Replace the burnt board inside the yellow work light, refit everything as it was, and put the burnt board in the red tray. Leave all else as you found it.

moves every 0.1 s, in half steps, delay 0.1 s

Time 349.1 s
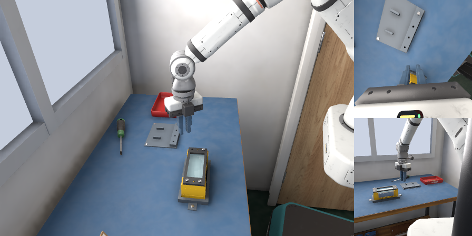C532 R501622426500600500586500550015e575509423

R479548616500410500500
R480548612500414500500
R485540593500428500500
R489528569500444500500
R494516539500468500500
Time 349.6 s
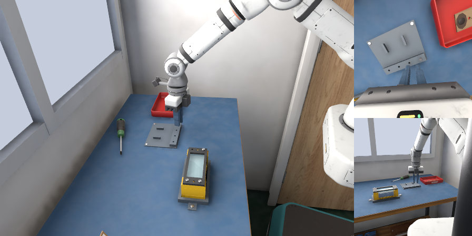C532 R496632453500600499534500594015e569520436

R497508516502486500500
hold
R500500498
hold
hold
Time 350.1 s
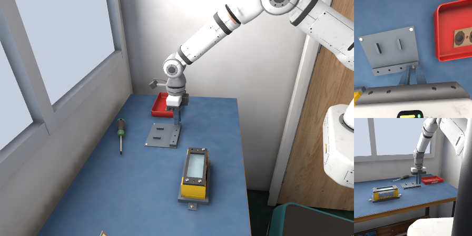C532 R496634456500600500524500597015e568521437

hold
R500506500
R500512500
R500514500
R500510500
hold
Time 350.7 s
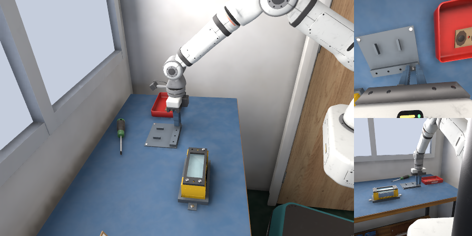C532 R496636456500600500524500597015e567522438

hold
R500500500500500500485
hold
hold
hold
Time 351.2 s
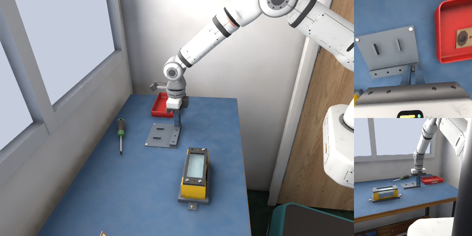C532 R496637456500600500524500597008e567523438

hold
hold
R502482498
R502462498
R501428496500496500500
R501408492500486500500
